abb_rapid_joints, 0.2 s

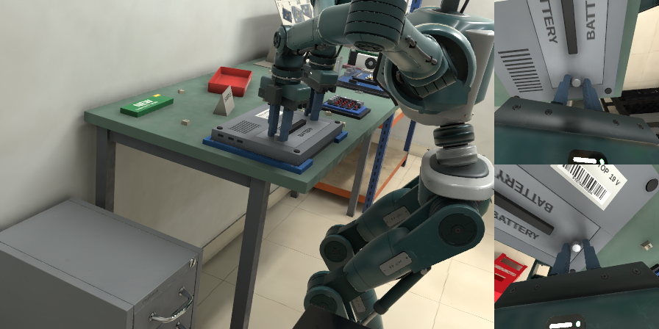R joints 107 3 -101 111 -78 75 68, 295 62 54, 1 0 -100, 60 -80 0, 25. L joints -40 118 36 131 -77 71 -63, 333 268 55, -1 -1 -100, -87 49 0, 25. Torso joints 322. Base. Camera 110 1409 461, 22 -89 -39, -95 -29 12
T_ROB_R: MoveAbsJ [107.3,2.8,-100.9,110.8,-77.6,74.9,67.7], vmax, fine, tool0;
T_ROB_R: g_MoveTo 24.6;
T_ROB_L: MoveAbsJ [-39.6,118.1,36.0,131.3,-77.4,70.8,-62.8], vmax, fine, tool0;
T_ROB_L: g_MoveTo 24.6;
Set_torso [321.9];
Set_base [0.0,0.0,0.0];

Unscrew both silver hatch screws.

T_ROB_R: MoveAbsJ [109.4,2.4,-102.5,110.8,-75.9,72.7,97.6], vmax, fine, tool0;
T_ROB_L: MoveAbsJ [-41.8,117.1,38.8,131.2,-78.1,72.6,-92.9], vmax, fine, tool0;
Set_base [-0.1,0.1,0.0];
